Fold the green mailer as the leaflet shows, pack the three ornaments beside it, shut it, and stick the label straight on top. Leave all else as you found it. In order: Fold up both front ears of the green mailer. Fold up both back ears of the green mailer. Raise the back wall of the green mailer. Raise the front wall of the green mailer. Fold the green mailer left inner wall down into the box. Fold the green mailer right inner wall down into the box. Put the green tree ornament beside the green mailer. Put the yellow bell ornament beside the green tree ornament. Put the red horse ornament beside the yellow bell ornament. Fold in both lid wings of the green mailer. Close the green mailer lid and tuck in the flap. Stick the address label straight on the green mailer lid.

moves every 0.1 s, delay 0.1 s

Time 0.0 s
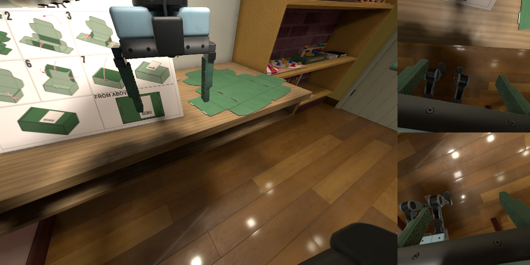C542 R581512305499600500596500529110e620478241 L486529307500600500595500530110e427500265

hold
R500499500 L500499500
R500496500e502498501 L500496500e501500501
R500492499e504495502 L500491499e502500502
R500488499e505491502 L501488499e502497502
R500485499e504487502 L501486499e503493500
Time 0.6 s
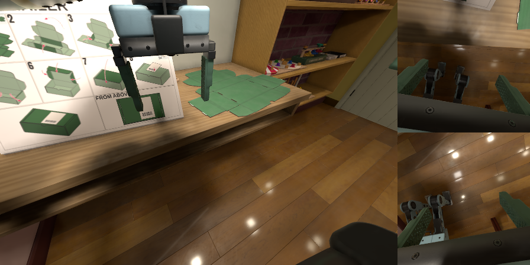C542 R581512305499600500596500529110e621479242 L486529308500600500595500530110e427501266

R500482500e503483501 L500482499e503488499
R501479500501500500500e503480500 L500479500e504486498
R501476499e502478500 L500476500501500500500e505483498
R500474499e500477500 L500473500e506482497
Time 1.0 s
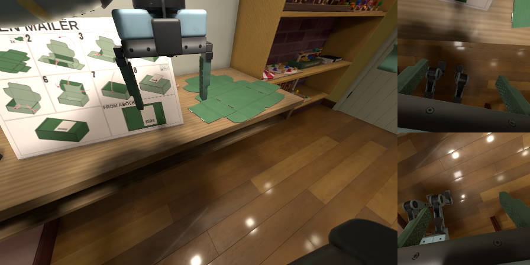C542 R580513308499600501596500529110e621481246 L485530310501600500595500530110e428505269

R500476500e499478501 L500475500e506482497
R500479501e500479501 L500480500e505483497
R500481500e501480500 L500481500e504483497
R500480500e500479500 L500480500e505483497
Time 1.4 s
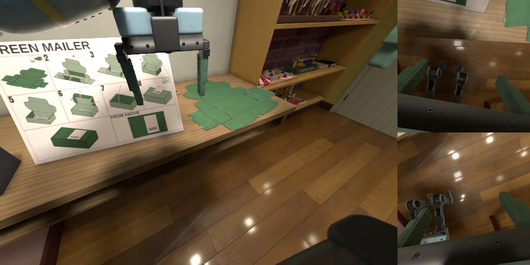C542 R579513311499600501596500530110e620481249 L484530314501600501595499530110e429508271

R500481500e500480500 L500481500e504483498
R500481500e500480500 L500481500e504483498
R500481500e500480500 L500482500e504483498
R500480500e499480500 L500480500e504482497
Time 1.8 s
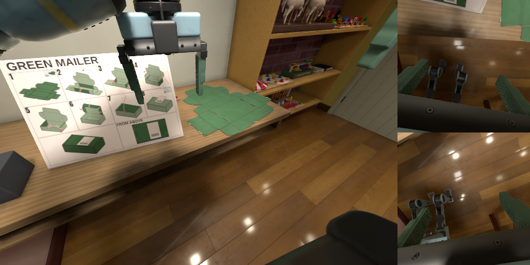C542 R578514314499600501596500530110e619482252 L483530317501600501595499530110e430510272

R500482501e500481500 L500482500e504483497
R500481501e500481501 L500480500e504481497
R500480500e500480500 L500480501e504480497
R500479500e499480500 L500479500e504479497
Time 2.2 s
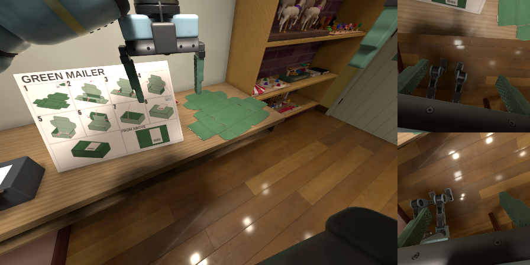C542 R577514317499600501596500530110e618482254 L483531319501600500595499530110e431511274

R499479500e499480500 L500480500e504480497
R499480500e499481500 L500480500e503479497
R500480500e500481500 L500480500e503480497
R501481500e500481500 L500480500e503480497
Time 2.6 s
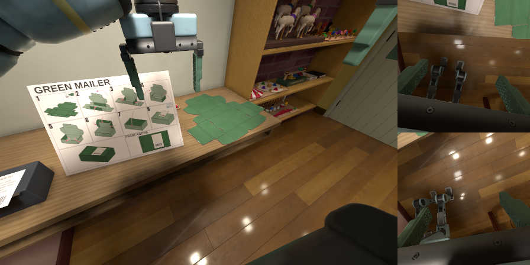C542 R576514319499600501596500530110e617483256 L482531321501600501595499530110e432511274

R500481500e500480499 L500481500e503480497
R500479500e499480499 L500479500e503479497
R500479500e499480499 L500479500e504479497
R500480500e500481499 L500480500e503480497
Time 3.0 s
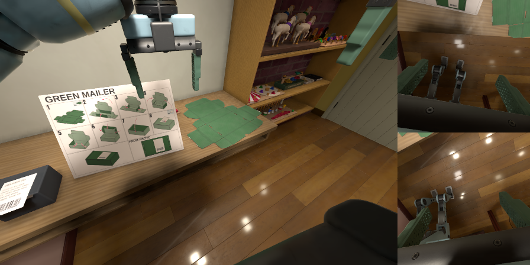C542 R576514321499600501596500530110e616483258 L481531324501600501595499530110e432511275

R500479500e500480499 L500480500e504480497
R500480500e500479499 L500480500e503479497
R500479499e500478498 L500478500e504478496
R500478499e500478498 L500478500501500501500e504478496
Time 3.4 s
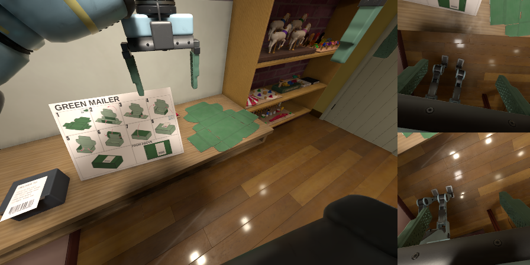C542 R575514324499600501596500530110e615483261 L480531326501600501595499530110e433511277

R500479499e500478498 L500479499e504478496
R500479500e500478498 L500479499e505479495
R500479500501500500500e500477498 L500479500e506479495
R500479500e500476497 L500478500e506478494
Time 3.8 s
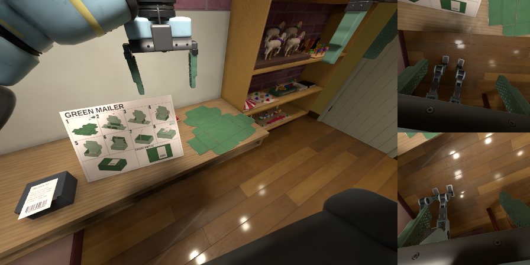C542 R574515327499600501596500530110e614484264 L479532330500600501595500530110e433512279

R500479500e500476497 L500479500e507478493
R500479500e499476498 L500480500e508479493
R500481500e499476498 L500481500e510480492
R500485501e499476497 L500484500e510481491
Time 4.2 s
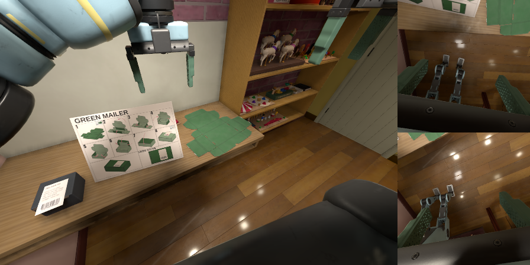C542 R572517334499600502596500530110e611485269 L477534336500600501595500530110e435514282

R500488501499500500500e498479498 L500489501e510483490
R500493501e498486500 L500494501499500500500e510489493
R499497502e499494502 L499498502e508495496
R500500503 L499501502499500500500
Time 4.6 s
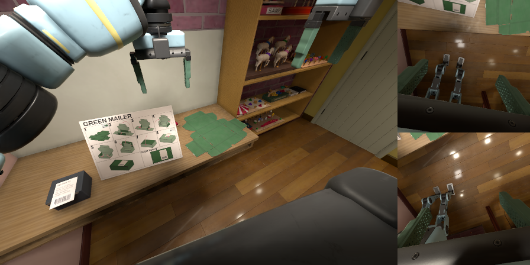C542 R569522342499600501595500530110e608486277 L475538345500600501595500530110e437517286

R500499501500500500500 L500499501
hold
hold
hold
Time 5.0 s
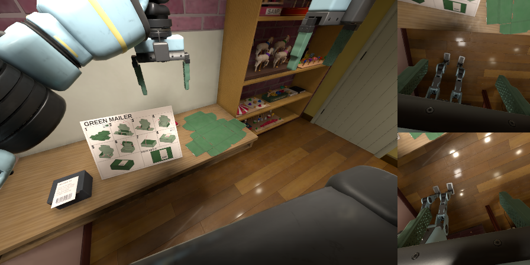C542 R569523344500600500596500530110e607486279 L474540346500600499595500530110e438518287

hold
B500499500
B501497501
B501494502
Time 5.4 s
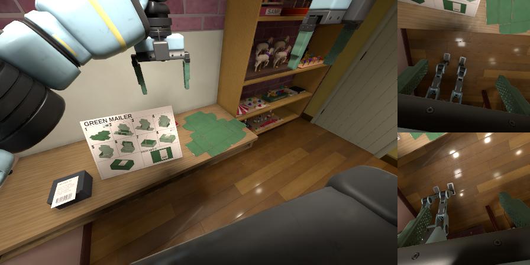C542 R569523343500600500596500530110e608486279 L474540346500600500595500530110e438517287

B502491503
B503489504
B503487505
B503485506
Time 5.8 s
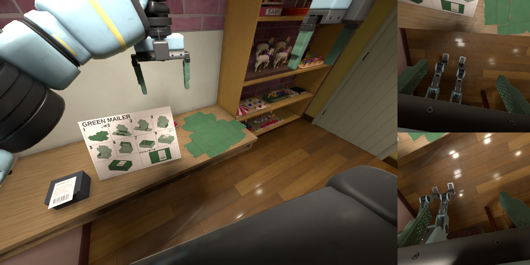C542 R569523343500600500596500530110e607486278 L474540346500600500595500530110e437517287

R500499500 B504482506
B505480507
B505478508
B505476508
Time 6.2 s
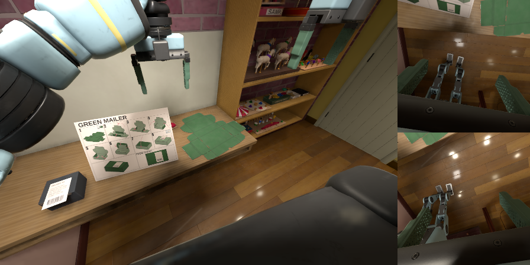C542 R569522343500600501596500530110e607486278 L474540346500600500595500530110e437517286

B506473509
B507471510
B507470511
B507469511
